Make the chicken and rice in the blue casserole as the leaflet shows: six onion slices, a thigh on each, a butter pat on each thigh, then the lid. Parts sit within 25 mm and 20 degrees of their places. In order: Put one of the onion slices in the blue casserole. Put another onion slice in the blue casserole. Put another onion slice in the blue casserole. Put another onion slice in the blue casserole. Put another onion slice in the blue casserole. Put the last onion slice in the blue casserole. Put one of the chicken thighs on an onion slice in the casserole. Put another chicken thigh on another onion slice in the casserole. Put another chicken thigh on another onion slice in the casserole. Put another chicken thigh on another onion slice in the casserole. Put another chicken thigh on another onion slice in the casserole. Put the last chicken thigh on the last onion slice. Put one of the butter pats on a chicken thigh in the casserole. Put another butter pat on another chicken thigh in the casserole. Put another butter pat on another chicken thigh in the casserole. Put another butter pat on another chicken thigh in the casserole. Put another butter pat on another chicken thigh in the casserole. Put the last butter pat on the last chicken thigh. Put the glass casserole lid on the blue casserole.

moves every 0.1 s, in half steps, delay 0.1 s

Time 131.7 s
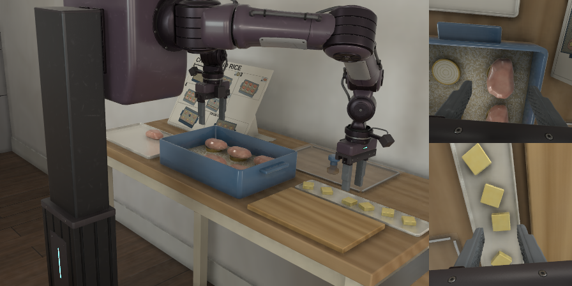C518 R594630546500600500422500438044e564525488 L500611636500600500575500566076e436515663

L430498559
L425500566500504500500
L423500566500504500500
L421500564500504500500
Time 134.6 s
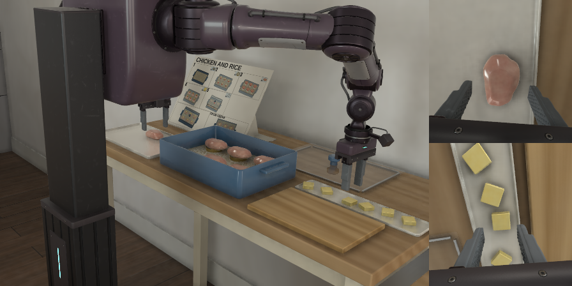C518 R594629546500600500422500438044e564525488 L449634681500600500582500557076e389524662

Re503500508 L498520498502500500474e506520502
L498508498
L496504498
hold
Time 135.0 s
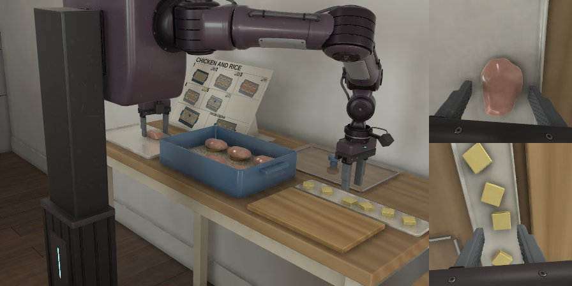C518 R594629546500600500422500438044e564525488 L449639681500600500583500557071e391527662

hold
L500498498
hold
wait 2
L498482498
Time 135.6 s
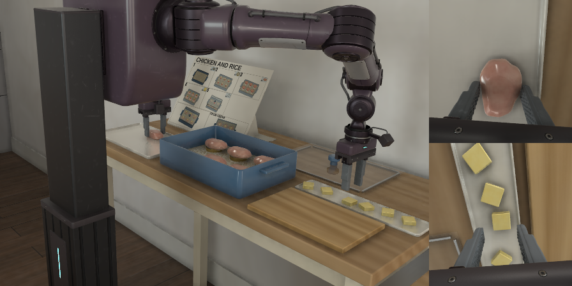C518 R594629546500600500422500438044e564525488 L449639681500600500583500557055e391527662

L498462498500504500500
L501442492500524500500
L507430483500546500500
L514434469500560500500
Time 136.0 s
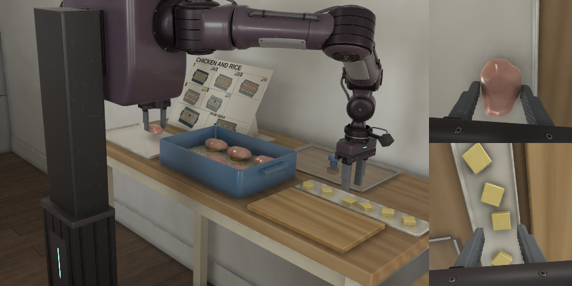C518 R594629546500600500422500438044e564525488 L449631681500600500587500549055e388525661

L521444454498568500500
L526456446500572500500
L530466440500572500500e523482508
L531474433500570500500
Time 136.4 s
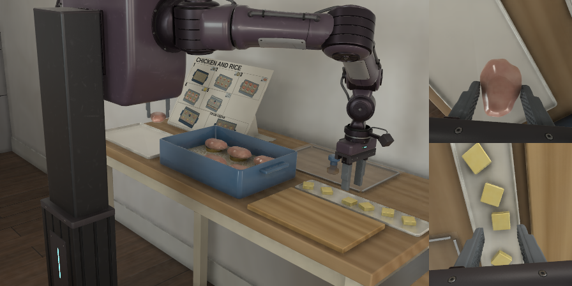C518 R594629546500600500422500438044e564525488 L454619672500600500600500501055e386522660

L531482431500570500500
L531488431500570500500
L533492431500570500500
L533496431500570500500
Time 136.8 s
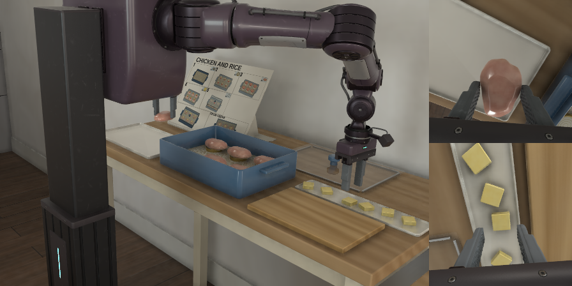C518 R594630546500600500422500438044e564524488 L461615657500600500585500448055e392520663

L533498431500570500500e559486514
L533498431500570500500e565482511
L531498431500570500500
L531498429500570500500
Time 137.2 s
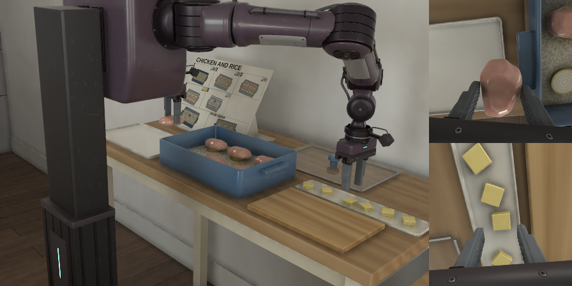C518 R594630546500600500422500438044e564524488 L469614642500600500545500411055e405517665

L533496429498570500500
L531498431498570500500
L531500433500570500500
L529508438500568498500e579494486
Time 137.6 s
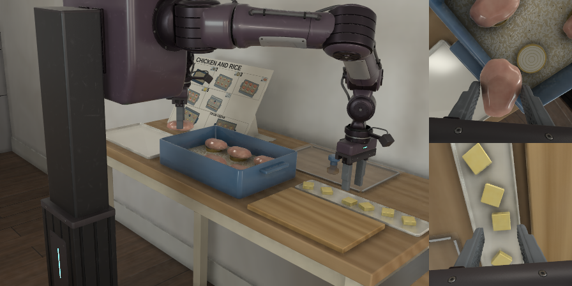C518 R594630546500600500422500438044e564524488 L477614627500600500492500400055e422516666

L526518444500564498500
L517538463500564500500
L506556479500562500500
L500554494500544498500
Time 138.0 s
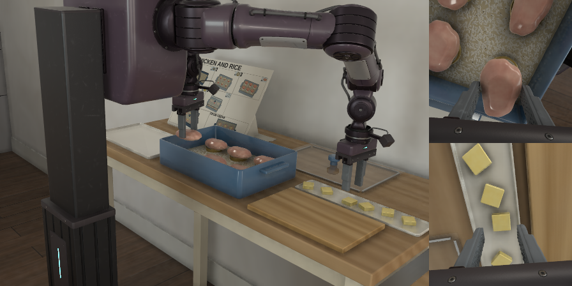C518 R594630546500600500422500438044e564524488 L483619615500600500443500418055e438517662

L496544500500522498500
L496528500498510500500
L498514498500502500521
L498506498
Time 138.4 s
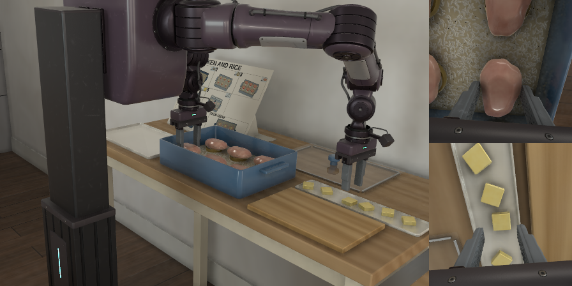C518 R594630546500600500422500438044e564524488 L483629614500600500426500433055e441522662

L498502500500500500500
hold
L496500500
L496500500
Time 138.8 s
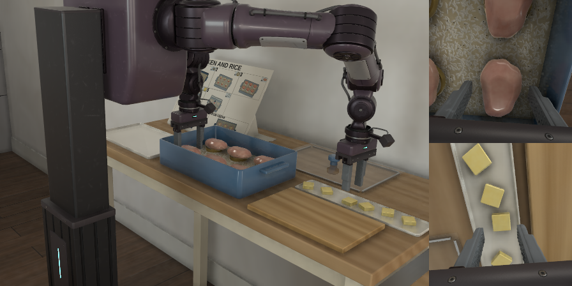C518 R594630546500600500422500438044e564524488 L483630614500600500426500433076e442523661

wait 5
L494500502
hold
hold
hold
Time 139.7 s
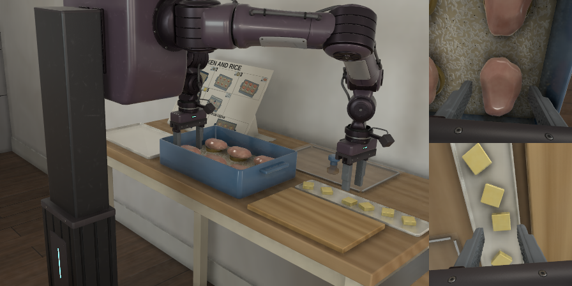C518 R594630546500600500422500438044e564524488 L483631614500600500426500433076e441523662

R496510498 L498480498
R494524498500502500500 L496458500
R494536498 L494432504
R496538500 L487414515e462444507
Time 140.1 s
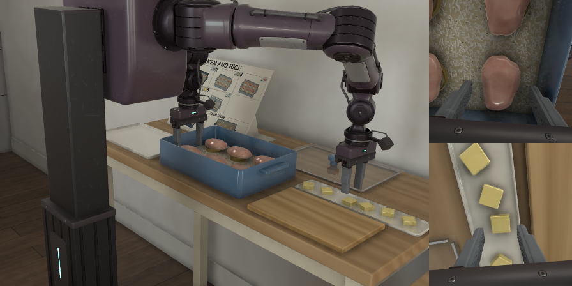C518 R593632546500600500421500438044e564525489 L483626614500600500426500433076e440520662

R496528500 L471420538e433446511
R496514500500500498482 L455440564
R496506500 L442466581
L438486589
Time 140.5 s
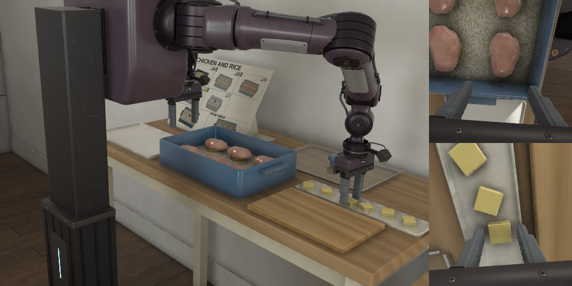C518 R593639546500600500421500439044e565528491 L478609622500600500426500433076e425510664

L437496591
L439498591
L439498591e406516481
L438496589e414514476
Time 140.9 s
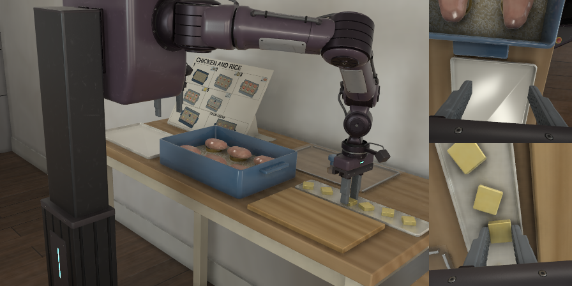C518 R593640546500600500421500439030e565528491 L464608643500600499426500433076e398512663

L442496585e432518477
L450498576
L462498555
L476498532
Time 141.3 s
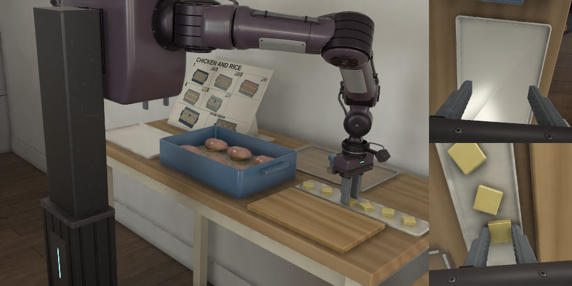C518 R593639546500600500421500439029e565528491 L452607661500600499426500433076e381517658

L491498513
hold
L498498498
hold
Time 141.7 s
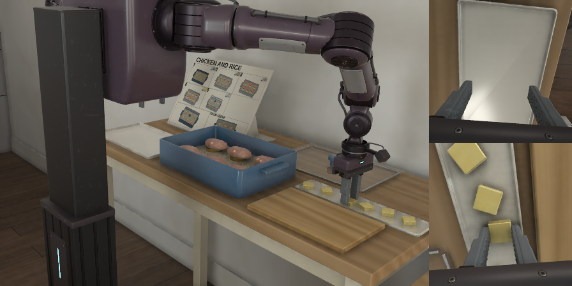C518 R593640546500600500421500439029e565528491 L449607666500600500426500433076e379518657

hold
hold
L500500498
R498498500
L500498498
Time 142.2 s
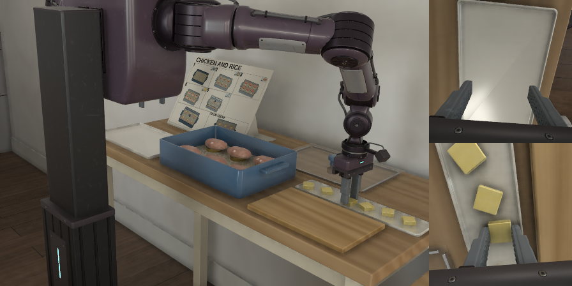C518 R593640546500600500421500439029e565528491 L449607666500600500426500433076e379518657

hold
L498498498
hold
R498490498
R498476498
